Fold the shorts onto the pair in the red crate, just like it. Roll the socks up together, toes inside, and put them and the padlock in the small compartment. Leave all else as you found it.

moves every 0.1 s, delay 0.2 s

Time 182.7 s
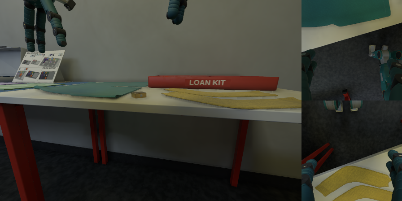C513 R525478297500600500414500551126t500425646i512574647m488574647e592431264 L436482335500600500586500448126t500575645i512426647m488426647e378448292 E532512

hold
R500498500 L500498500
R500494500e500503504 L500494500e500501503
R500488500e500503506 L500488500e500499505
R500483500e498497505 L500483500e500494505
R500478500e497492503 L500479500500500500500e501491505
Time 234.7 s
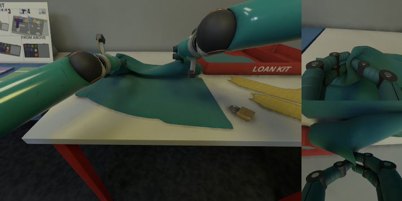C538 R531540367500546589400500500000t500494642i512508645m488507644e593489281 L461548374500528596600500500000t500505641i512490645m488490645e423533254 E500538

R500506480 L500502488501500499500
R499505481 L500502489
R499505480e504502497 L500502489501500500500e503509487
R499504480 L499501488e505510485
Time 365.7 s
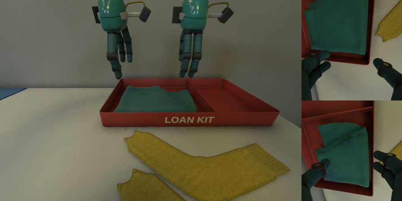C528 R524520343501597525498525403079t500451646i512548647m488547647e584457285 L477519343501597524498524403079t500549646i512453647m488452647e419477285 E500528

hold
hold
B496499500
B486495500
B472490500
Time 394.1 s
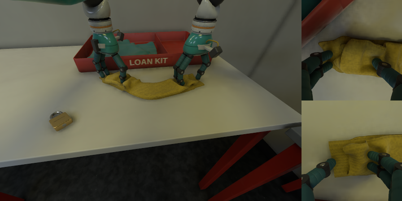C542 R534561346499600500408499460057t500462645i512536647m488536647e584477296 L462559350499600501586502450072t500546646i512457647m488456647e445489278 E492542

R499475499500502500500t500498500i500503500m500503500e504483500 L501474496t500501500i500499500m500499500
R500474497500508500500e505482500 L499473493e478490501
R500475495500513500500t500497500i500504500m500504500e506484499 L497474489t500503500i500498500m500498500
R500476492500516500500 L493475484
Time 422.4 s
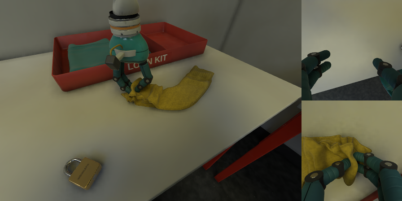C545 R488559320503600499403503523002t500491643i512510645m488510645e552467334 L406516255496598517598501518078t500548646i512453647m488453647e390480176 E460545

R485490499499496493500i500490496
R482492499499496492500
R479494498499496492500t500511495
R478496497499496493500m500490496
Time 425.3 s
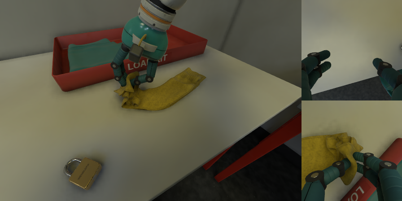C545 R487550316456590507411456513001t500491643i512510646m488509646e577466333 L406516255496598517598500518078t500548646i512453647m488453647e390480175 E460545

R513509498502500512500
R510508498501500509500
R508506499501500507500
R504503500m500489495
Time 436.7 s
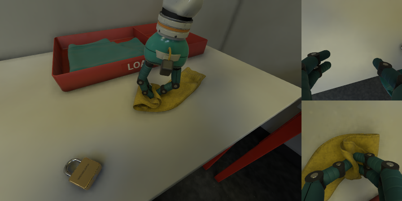C545 R503557314482598501402482504000t500494641i512510643m488509644e573459333 L406516255496598517598501518078t500548646i512453647m488453647e390480176 E460545

R499500500i500494498m500494498
Ri500493498
Rm500493497
Rt500508497
hold
hold
Ri500492497
Rt500508496m500492497
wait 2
R499495500500500498500t500509496
R498490500500500495500
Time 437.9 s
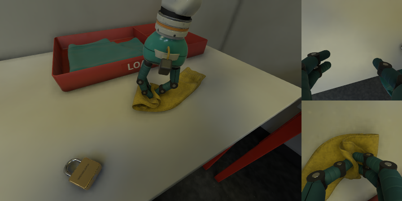C545 R503557313482598501402482504000t500494642i512509645m488508645e573458333 L406516255496598517598501518078t500548646i512453647m488453647e390480176 E460545

R496485500500500492500
R493482500500500491500e479486501
R489482501500500491500
R485484501499500491500
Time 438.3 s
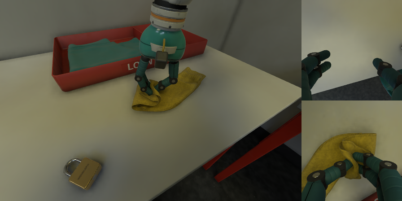C545 R502553313489599501401489504000t500495642i512509645m488508645e570456334 L406516255496598517598501518078t500548646i512453647m488453647e390480176 E460545

R479486500499499491500
R475489499500499492500
R474494499500499493500
R474497499500498494500
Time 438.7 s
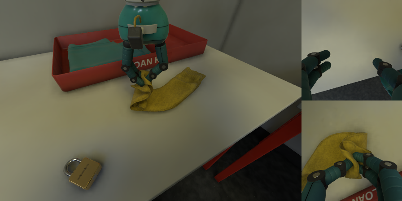C545 R496546314502600500400502504000t500495642i512509645m488508645e557452334 L406516255496598517598501518078t500548646i512453647m488453647e390480176 E460545

R474501499500498496500m500492497
R474503499500498497500
R475505498500498496500i500491497
R475506496500498497500e469506491
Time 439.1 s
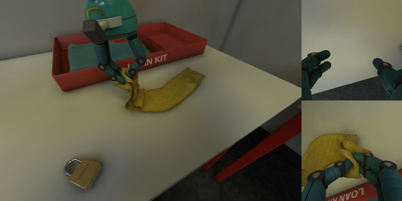C545 R485544313511599500401511501000t500494642i512509645m488508645e543453332 L406516255496598517598501518078t500548646i512453647m488453647e390480176 E460545

R476506494500497498500m500492497
R478504491501497500500t500510496
R480505489500496502500m500491496
R480504487500496504500
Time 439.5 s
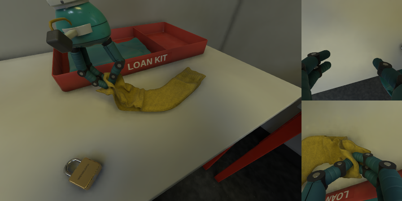C545 R474547311516599500401516498000t500494643i512508645m488507645e530456328 L406516255496598517598501518078t500548646i512453647m488453647e390480176 E460545

R482504487500496504500t500511495i500491496
R485504487500496504500i500490496
R489503489500497503500
R493501492500498502500m500490496
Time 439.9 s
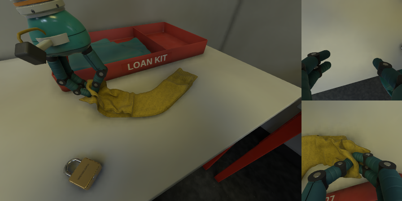C545 R465549306512599501401512492000t500495643i512509645m488507645e523459325 L406516255496598517598501518078t500548646i512453647m488453647e390480176 E460545

R496501496
hold
hold
hold
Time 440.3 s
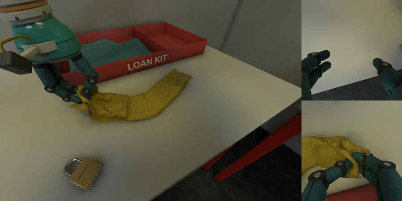C545 R462550302509600502401509489000t500495643i512509645m488507645e521460324 L406516255496598517598501518078t500548646i512453647m488453647e390480176 E460545

R497502499
R494505499
R491510499500500499500
R490513499e487508493
R490515499500500501500e490508495
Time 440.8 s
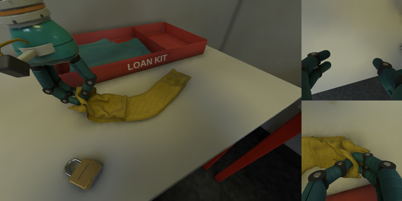C545 R460551302509600502401509489000t500495643i512509646m488507646e519461324 L406516255496598517598501518078t500548646i512453647m488453647e390480176 E460545

R491514500500500503500
R494513500500500503500
R497509500500500503500
R498505499t500507496i500493497m500493497
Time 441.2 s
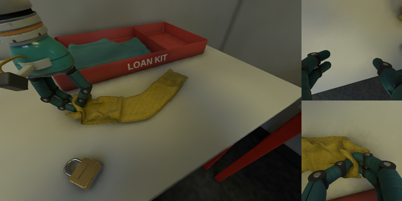C545 R456557301508600501401508489000t500495643i512509646m488507646e515465321 L406516255496598517598500518078t500548646i512453647m488453647e390480176 E460545

R498502499t500497500i500500499m500501500
R497501500t500491502i500505501m500506501
R497501500t500491502i500506501m500507501
R497501500t500488502i500508501m500509501
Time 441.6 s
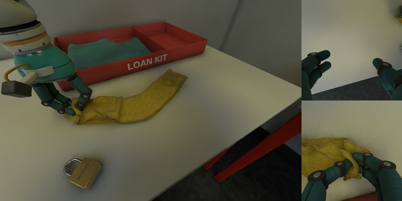C545 R455559301505600501401506489000t500494643i512509645m488508646e515466321 L406516255496598517598501518078t500548646i512453647m488453647e390480176 E460545

Rt500491501i500505500m500505500
R498500499500500501500t500490501i500505500m500505500
R497500499t500491500i500505500m500506500
R497501500t500492500
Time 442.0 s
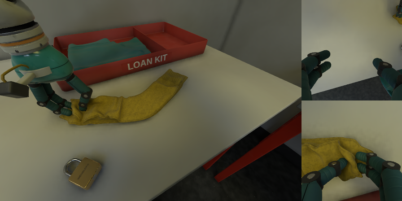C545 R454559301505600501401506489017t500482645i512516646m488516646e514467321 L406516255496598517598501518078t500548646i512453647m488453647e390480176 E460545

R498501500t500493500i500505500m500505500
R498500500t500495500m500504500
R497500500t500495500i500507501m500507501
R497500500500500501500i500506501
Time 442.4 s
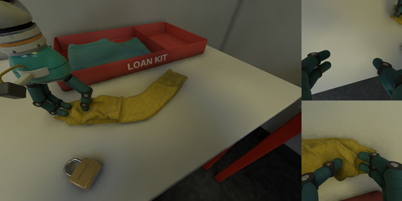C545 R452559301505600501401505489031t500473645i512520646m488520646e514467320 L406516255496598517598501518078t500548646i512453647m488453647e390480176 E460545

R498500500t500496500i500508501m500508501
R498501500i500507500m500507500
R497501500t500499500i500506500m500506500
Rt500502500
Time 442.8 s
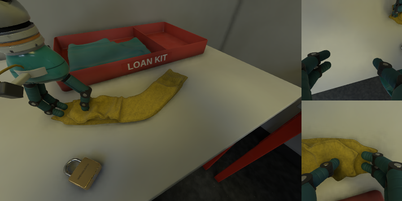C545 R451559301504600501401504489041t500468645i512526647m488526647e513467320 L406516255496598517598501518078t500548646i512453647m488453647e390480176 E460545

Rt500503500
Rt500504500i500501500
Rm500501500
Ri500499500m500499500
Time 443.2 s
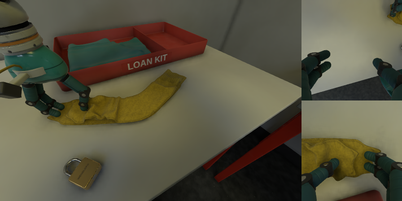C545 R451559301504600501401504489045t500469645i512531646m488531647e513468320 L406516255496598517598501518078t500548646i512453647m488453647e390480176 E460545

Rt500502500i500499501
Ri500498501
Rm500499500
Ri500498500m500498500
R501499500500500499500t500498500i500501500m500500501
R501493500500500495500i500501500m500500501
R502489500500500492500t500495500i500503500m500503500
R503489500
